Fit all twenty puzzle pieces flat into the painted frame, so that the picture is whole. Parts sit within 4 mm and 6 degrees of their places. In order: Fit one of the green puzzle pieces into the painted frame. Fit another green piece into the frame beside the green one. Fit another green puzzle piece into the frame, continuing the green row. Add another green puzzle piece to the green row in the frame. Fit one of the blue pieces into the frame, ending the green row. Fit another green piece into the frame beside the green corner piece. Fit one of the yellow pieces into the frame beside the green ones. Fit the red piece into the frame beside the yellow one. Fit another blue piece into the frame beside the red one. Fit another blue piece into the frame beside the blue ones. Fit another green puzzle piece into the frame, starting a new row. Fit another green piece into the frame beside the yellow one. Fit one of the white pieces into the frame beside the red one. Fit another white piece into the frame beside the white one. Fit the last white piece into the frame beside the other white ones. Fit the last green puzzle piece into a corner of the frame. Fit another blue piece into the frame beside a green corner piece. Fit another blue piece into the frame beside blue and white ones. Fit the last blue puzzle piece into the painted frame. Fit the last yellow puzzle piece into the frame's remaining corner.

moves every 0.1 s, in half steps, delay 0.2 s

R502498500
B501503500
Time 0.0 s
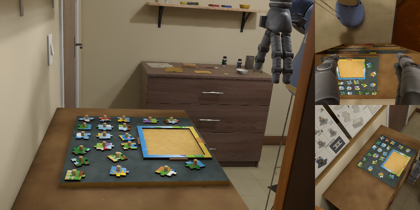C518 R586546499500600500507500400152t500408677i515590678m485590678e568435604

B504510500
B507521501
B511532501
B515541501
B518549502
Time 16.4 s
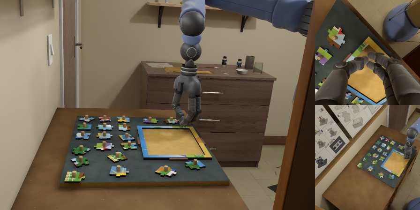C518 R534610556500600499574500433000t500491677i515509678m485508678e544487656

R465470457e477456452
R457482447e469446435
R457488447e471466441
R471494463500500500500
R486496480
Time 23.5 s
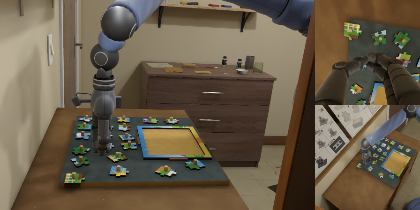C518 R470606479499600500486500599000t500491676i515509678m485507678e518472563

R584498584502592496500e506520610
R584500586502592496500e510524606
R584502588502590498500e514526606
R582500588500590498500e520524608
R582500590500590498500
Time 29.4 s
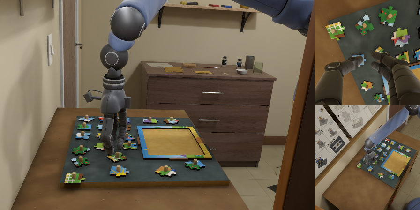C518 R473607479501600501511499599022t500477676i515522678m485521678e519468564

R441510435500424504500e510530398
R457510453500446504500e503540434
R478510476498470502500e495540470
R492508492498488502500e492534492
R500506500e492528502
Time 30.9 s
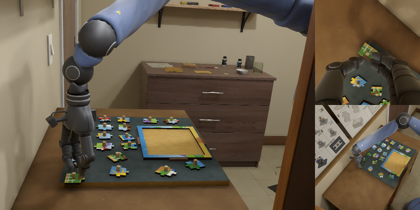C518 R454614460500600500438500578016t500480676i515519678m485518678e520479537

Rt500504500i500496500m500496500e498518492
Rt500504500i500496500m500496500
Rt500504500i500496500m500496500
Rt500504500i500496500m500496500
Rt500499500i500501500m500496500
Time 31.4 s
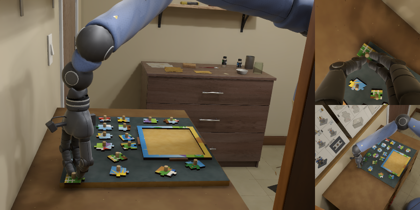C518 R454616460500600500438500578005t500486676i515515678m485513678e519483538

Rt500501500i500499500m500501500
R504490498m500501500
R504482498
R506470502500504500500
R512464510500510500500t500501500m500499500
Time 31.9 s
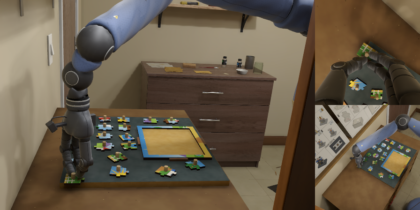C518 R454616460500600500438500578000t500489677i515513678m485510678e519483538

R529462527500528500500i500499500
R547466549500548500500e491480568
R565476569500568498500e490484596
R580486581500582498500t500501500
R584496586500588498500
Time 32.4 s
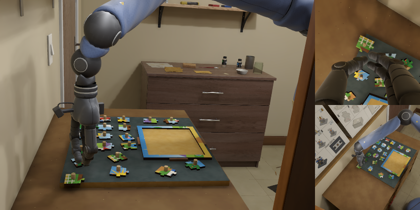C518 R459608466499600500455500589000t500490677i515512678m485510678e518476549

R584498586502588498500i500499500
R582500584502586496500m500499500
R580498583500586498500e504526606
R580500585500588498500e510522608
R582500588502590496500t500501500e514524606
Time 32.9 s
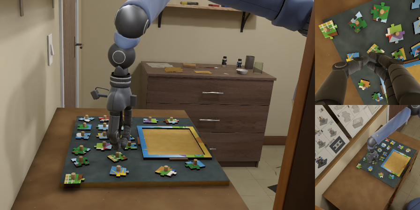C518 R480606488499600500530500595000t500491677i515511678m485509678e517478582

R582500592502592496500e518528604
R582500592502592498500i500499500e524526608
R580500593500592498500m500499500e530524605
R580500595500592498500e536522607
R580498595502590498500e540518605
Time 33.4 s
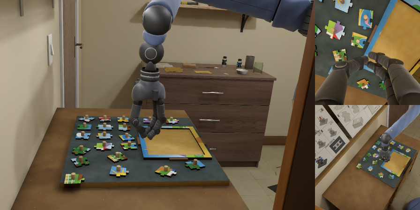C518 R501606512499600500591501542000t500492677i515510678m485509678e521483611

R582500594502590496500e544520601
R580500595502590496500t500501500e550506599
R578504595502588498500e554472583
R574508587502582498500e553472575
R555510565502562498500i500499500m500499500e543492565
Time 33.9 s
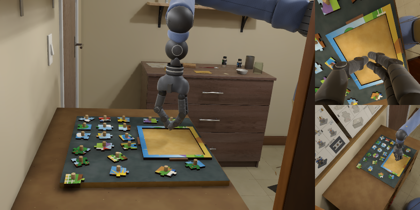C518 R521606538499600500592500461000t500492677i515510678m485508678e533486639

R537514543500542498500
R518516520502520498500
R508514506502506498500
R502508498
R502502498500500500500
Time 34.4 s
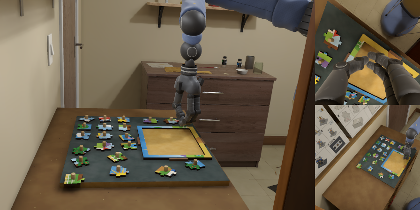C518 R534610554500600500563500422000t500492677i515509678m485508678e542484652

hold
hold
R502496498
hold
hold
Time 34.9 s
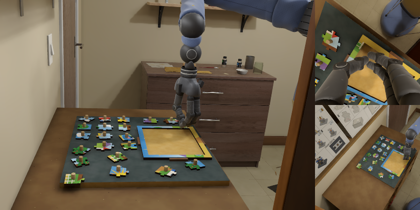C518 R534611554500600500562500422000t500492677i515509678m485508678e541485652

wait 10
R502492498
R502484498t500498500i500502500m500502500
R500474494t500491500i500507500m500508500
R494466488t500486500i500512500m500513500
R479466472t500487500i500511500m500512500
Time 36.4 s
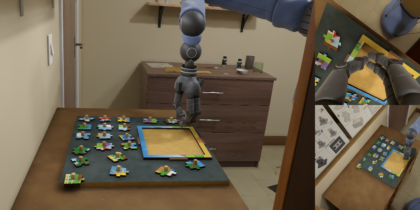C518 R534610554500600500562500422000t500492677i515509678m485508678e542484652

R465470457e479478462
R457480445e471482453
R457488447
R471496463
R486496480
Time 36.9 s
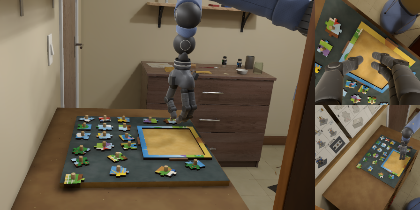C518 R526603544500600500562500422022t500477677i515522678m485521678e538479645

hold
hold
hold
R502498496
hold
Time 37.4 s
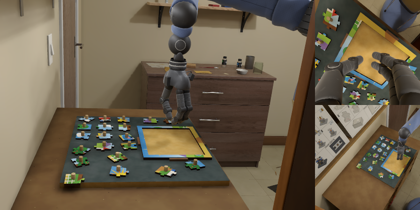C518 R522602541500600500562500422022t500477677i515522678m485522678e535479640

hold
R498498494500496500500
R492498484500486500500
R475500462500464500500
R457500441500442500500e471492441
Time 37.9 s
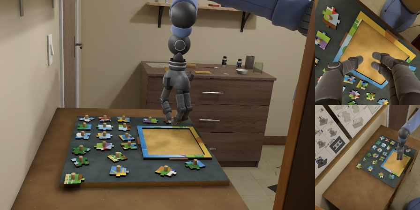C518 R522603540500600500564500423022t500477677i515522678m485522678e534479639

R445502423500422502500e465488421
R436502413500410502500e462490411
R434502409500406502500e464492407
R434502411500406502500e468490407
R436502413498406502500e474490406
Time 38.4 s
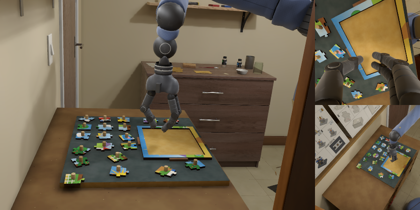C518 R508604522501600501597499477022t500477677i515522678m485522678e526476622

R434502415498406502500e478488406
R434502417498406502500e482488406
R434502417498408502500e484490400
R434502417498408502500e488490398
R432502419500406502500
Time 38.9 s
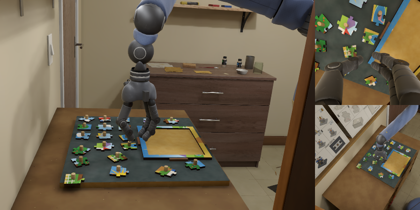C518 R490605500501600501581499559022t500477677i515522678m485522678e520472595

R432502419498406502500
R433504421498408502500
R431502421498408504500
R429504421498406504500e512496378
R427506421498406502500e516506372
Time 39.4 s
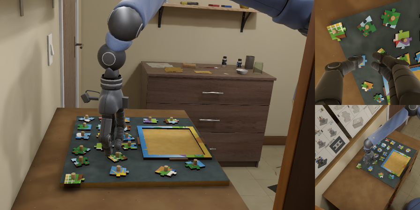C518 R472607478501600501508499600022t500477677i515522678m485522678e519469566

R433506427498414502500e514522386
R451510443498436502500e503546424
R469510467500460504500e495550462
R486510488500480504500e492544488
R498508498e492532500
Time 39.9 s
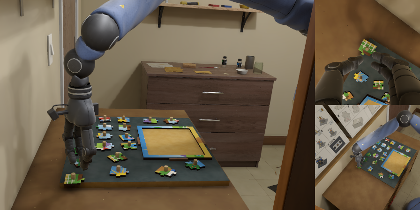C518 R455609460501600500440500580022t500477677i515522678m485522678e522472537

Re496518498
hold
hold
hold
hold
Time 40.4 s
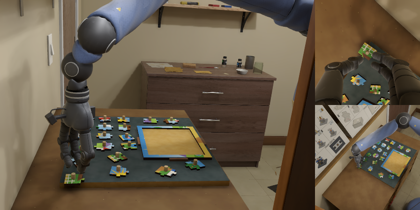C518 R454611459500600500436500577022t500477677i515522678m485522678e521477536

R502506498t500503500i500498500m500498500
R504512498t500505500i500495500m500495500
R504520498t500505500
R502522498t500505500i500495500m500495500e492538498
R502518498t500505500i500495500m500495500e492538500
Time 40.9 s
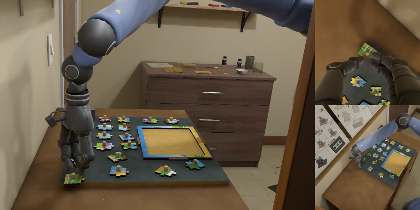C518 R454613459500600500436500577016t500480677i515519678m485519678e521478536

R504510498t500505500i500495500m500495500e494532500
R502502500500500500500t500505500i500495500m500495500
Rt500505500i500499500m500495500
Rt500502500m500495500
Ri500498499m500499499
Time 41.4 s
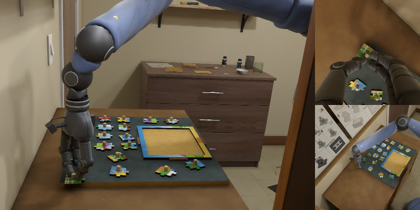C518 R454616459500600500436500577003t500487677i515513678m485512678e519484537

hold
Rm500502500
R502492498
R504482500
R506470502500504500500t500501499
R512462510500510500500i500499500
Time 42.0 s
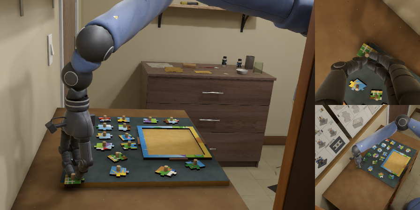C518 R454616459500600500436500577001t500488677i515513678m485510678e519483537

R531462527500528500500
R549468547500548500500e491478570
R565478569500568498500e488486598
R578488583500582498500e488498618
R584496588500588498500
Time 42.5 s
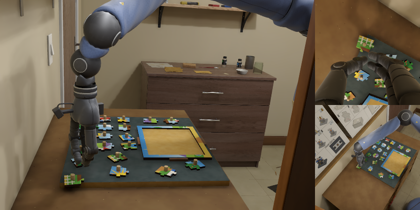C518 R459608465499600500453500588000t500489676i515511678m485511678e519477548

R584498586502590498500
R582498584502588496500
R580500585500588496500
R580500587500588498500e508528608
R580500587502588498500e514522604
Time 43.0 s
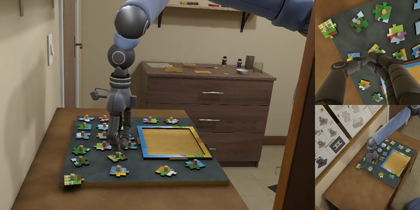C518 R480607487499600500529500596000t500489676i515511678m485511678e517478581

R580498587502588496500e518522602
R580500591502590496500e522528606
R580500593502592498500e528524605
R580500595502592498500e534522605
R580500595500592496500e540522603
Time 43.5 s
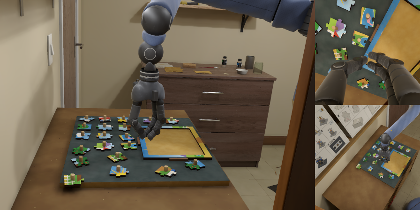C518 R500606511500600499589501545000t500489676i515511678m485511678e521483611

R582500596500592496500e546522605
R580500599502592498500e552508603
R578502597502588498500e556472585
R574506589502582498500e555466577
R557510567502564498500e543490561
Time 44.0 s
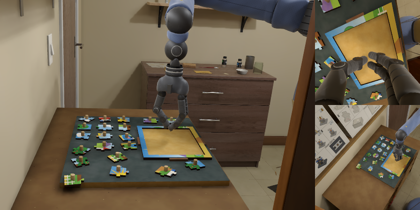C518 R521607537499600499593500462000t500489676i515511678m485511678e532487639

R539516545502544498500
R518516522502522498500
R508514506500508498500
R502508498
R502502498
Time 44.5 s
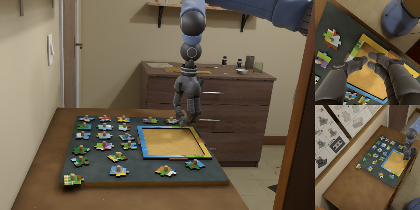C518 R534610554500600500563500422000t500489676i515511678m485511678e541485652

hold
hold
hold
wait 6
R502490496t500499500i500501500m500501500
R502482496t500494500i500505500m500505500
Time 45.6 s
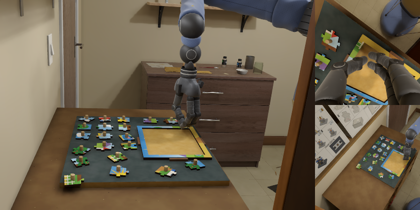C518 R534612554500600500562499422000t500489676i515511678m485511678e542486653

R500474494t500490500i500509500m500509500
R494468488t500489500i500509500m500510500
R479466472t500493501
R467470457e479478462
R459480447e471484449
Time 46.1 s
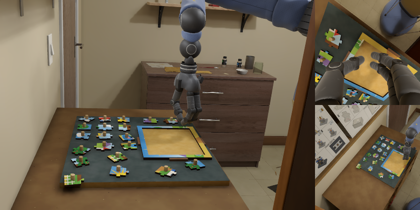C518 R532606552500600499562500422018t500479676i515519678m485519678e542483652

R457488447e471494451
R469494463e481500468
R486496480
R498498492
hold
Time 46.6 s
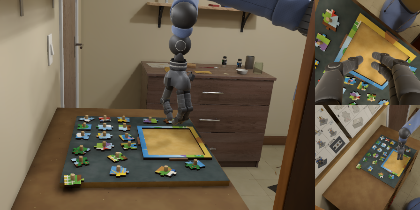C518 R523603541501600500562500422022t500477677i515521678m485522678e535479640

hold
R498498494500504500500
R490498486500510500500
R473500466500524500500
R455500445500540500500
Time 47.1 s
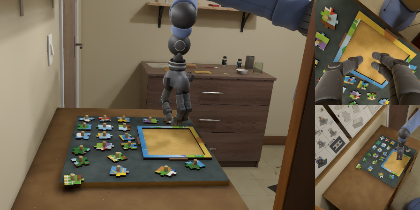C518 R522603540500600499561499420022t500477677i515521678m485522678e534479639

R435502423502556500500e461506429
R422502409500566500500e460482403
R418502404500570502500e462482399
R418500406500570502500e464504405
R420504405500572502500
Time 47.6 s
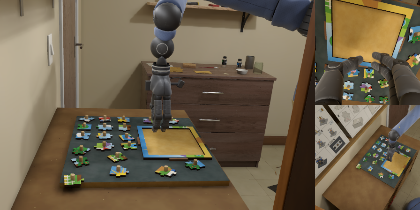C518 R506604522501600500519500402022t500477677i515521678m485522678e526479622

R418504406500572502500
R418504404500572502500e474510394
R418504404500572502500e480500388
R420500401500572504500e482516390
R422502403500570502500e484536396
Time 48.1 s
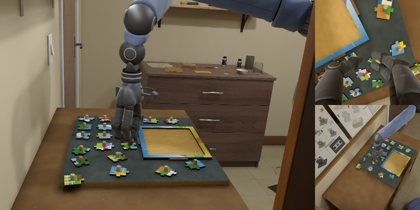C518 R484606497501600501455501411022t500477677i515521678m485522678e518482595

R420504403498572502500e488536384
R420504403500572502500e498522374
R426504407500568504500e502528374
R434506413500562504500e506540382
R449510435500548504500e506548406
